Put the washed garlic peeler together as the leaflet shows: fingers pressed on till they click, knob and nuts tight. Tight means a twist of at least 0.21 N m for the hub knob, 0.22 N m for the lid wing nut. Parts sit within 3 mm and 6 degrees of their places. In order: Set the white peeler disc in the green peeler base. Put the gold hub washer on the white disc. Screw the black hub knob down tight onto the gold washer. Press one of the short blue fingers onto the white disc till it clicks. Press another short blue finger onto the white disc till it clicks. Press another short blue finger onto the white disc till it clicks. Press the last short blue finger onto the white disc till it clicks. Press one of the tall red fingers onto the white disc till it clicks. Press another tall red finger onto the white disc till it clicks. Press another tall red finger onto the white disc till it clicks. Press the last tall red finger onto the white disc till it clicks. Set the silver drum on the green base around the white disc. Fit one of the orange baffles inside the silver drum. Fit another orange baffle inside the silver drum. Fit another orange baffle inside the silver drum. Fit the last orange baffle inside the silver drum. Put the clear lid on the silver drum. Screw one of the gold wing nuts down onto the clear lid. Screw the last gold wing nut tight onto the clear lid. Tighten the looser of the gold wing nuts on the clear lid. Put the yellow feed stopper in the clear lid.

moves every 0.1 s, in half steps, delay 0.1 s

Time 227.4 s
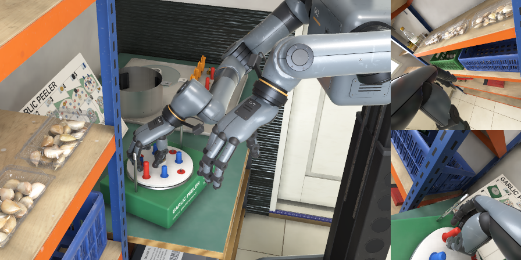C532 R474702527492600503404493473024t517526624i525567625m506567625r487540566e538666616 L520640447500600501581500559096t517513622i529394623m506393625r482393621e628579451

R500444502 L502498500
R499416506e477476501
R492404519500502500500
R472430551500506498500 L500500500
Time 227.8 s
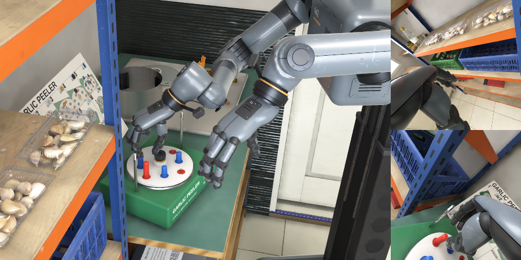C532 R473685529491600502404492473024t517527624i525567625m506567625r487540567e534662616 L520640447500600501581500559096t517513622i529394623m506393625r482393621e629579451

R454472586500510498500
R448498605500512498500
R449508612500514498500e508500565
R459512612498514498500e513500569
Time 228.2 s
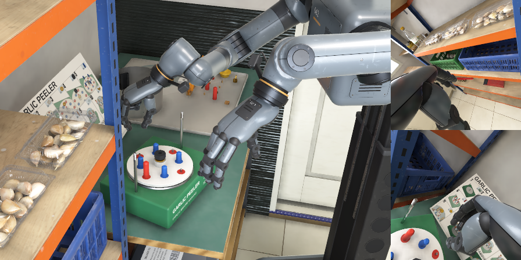C532 R464682547493600503402494480024t517526624i525567625m506567625r487540567e534661625 L520640447500600501581500559096t517513622i529394623m506393625r482393621e629579451

R469514614498514498500
R480516617500514498500
R493516615500512498500
R509518617498512498500
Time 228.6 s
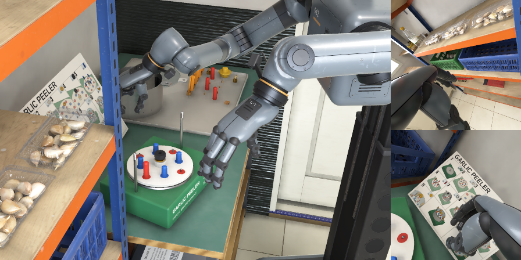C532 R458686572495600503401495491024t517526624i525567625m506567625r487540567e539662640 L520640447500600501581500559096t517513622i529394623m506393625r482393621e629579451

R524522616498514498500e557504576
R532522614500512498500
R539522611500512498500
R546524606498512498500
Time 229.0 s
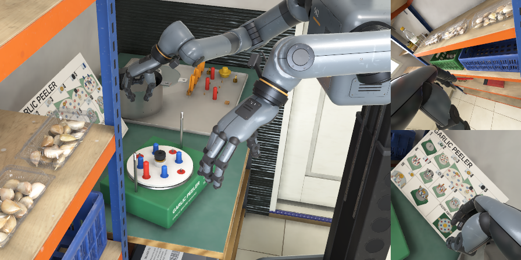C532 R463690598496600502400496500024t517526624i525567625m506567625r487540567e551663657 L520640447500600501581500559096t517513622i529394623m506393625r482393621e629579451

R553524604498510498500
R560524601500510498500
R565524596500510498500
R569524593500508498500e599468553
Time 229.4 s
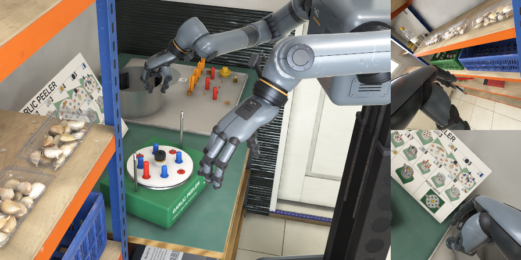C532 R477696623498600501400497509024t517526624i525567625m506567625r487540567e576660674 L520640447500600501581500559096t517513622i529394623m506393625r482393621e629579451

R571524594500508498500e601462545
R572524592500510498500e605462534
R575524588498508498500
R577524587498508498500
